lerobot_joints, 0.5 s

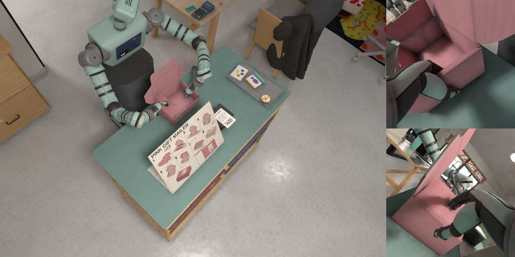R joints 57 20 11 87 132 -132 -3, 549 -123 923, -2 47 -88, -2 88 47, 57, tips 13 4 105, 17 72 106, 3 75 105. L joints 72 42 -42 82 128 -108 1, 535 108 836, -24 16 -96, -5 98 18, 4, tips 14 -31 104, 19 -47 104, 4 -48 103. Torso joints 152. Base. Camera 1184 -609 2239, -29 36 -89, 71 70 5
{"right_j1.pos": 56.9, "right_j2.pos": 20.2, "right_j3.pos": 10.8, "right_j4.pos": 87.1, "right_j5.pos": 132.4, "right_j6.pos": -131.7, "right_j7.pos": -3.1, "right_grip.pos": 70, "right_thumb_x.pos": 12.8, "right_thumb_y.pos": 4.2, "right_thumb_z.pos": 104.9, "right_index_x.pos": 17.4, "right_index_y.pos": 72.0, "right_index_z.pos": 105.7, "right_middle_x.pos": 3.2, "right_middle_y.pos": 74.6, "right_middle_z.pos": 105.1, "left_j1.pos": 72.4, "left_j2.pos": 41.9, "left_j3.pos": -42.0, "left_j4.pos": 82.2, "left_j5.pos": 127.5, "left_j6.pos": -108.4, "left_j7.pos": 1.5, "left_grip.pos": 4, "left_thumb_x.pos": 13.9, "left_thumb_y.pos": -31.0, "left_thumb_z.pos": 103.8, "left_index_x.pos": 18.8, "left_index_y.pos": -46.6, "left_index_z.pos": 104.2, "left_middle_x.pos": 3.7, "left_middle_y.pos": -47.7, "left_middle_z.pos": 103.1, "t1.pos": 152.2, "forward.pos": 0.0, "left.pos": 0.0, "turn_left.pos": 0.0}

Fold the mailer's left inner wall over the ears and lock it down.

{"right_j1.pos": 55.1, "right_j2.pos": 14.8, "right_j3.pos": 9.9, "right_j4.pos": 87.6, "right_j5.pos": 125.0, "right_j6.pos": -130.0, "right_j7.pos": -6.8, "right_grip.pos": 75, "right_thumb_x.pos": 12.9, "right_thumb_y.pos": 3.3, "right_thumb_z.pos": 104.8, "right_index_x.pos": 17.5, "right_index_y.pos": 75.7, "right_index_z.pos": 105.5, "right_middle_x.pos": 4.2, "right_middle_y.pos": 77.6, "right_middle_z.pos": 105.1, "left_j1.pos": 73.4, "left_j2.pos": 41.6, "left_j3.pos": -43.1, "left_j4.pos": 81.8, "left_j5.pos": 127.7, "left_j6.pos": -109.3, "left_j7.pos": 2.5, "left_grip.pos": 0, "left_thumb_x.pos": 19.3, "left_thumb_y.pos": -59.0, "left_thumb_z.pos": 88.7, "left_index_x.pos": 16.2, "left_index_y.pos": -29.4, "left_index_z.pos": 95.6, "left_middle_x.pos": 4.0, "left_middle_y.pos": -38.7, "left_middle_z.pos": 100.0, "t1.pos": 152.1, "forward.pos": 0.0, "left.pos": 0.0, "turn_left.pos": 0.0}
